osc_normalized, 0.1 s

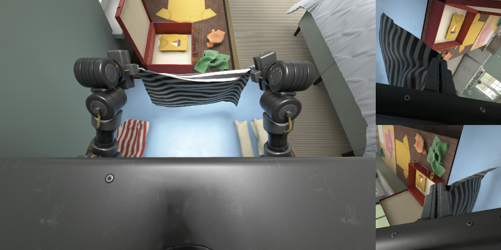R 528 -244 1182, 75 5 -66, -59 -39 -71, 2. L 532 193 1182, 73 -14 -67, 68 5 73, 2. Base. Head 0 66. Camera 110 -1 1617, 41 0 -91, 0 -100 0

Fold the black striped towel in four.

[0.000, -0.003, -0.001, -0.071, 0.000, 0.058, 0.98, 0.001, -0.001, 0.001, 0.006, 0.027, 0.022, 0.99, 0.000, 0.000, 0.000, 0.000, 0.000]
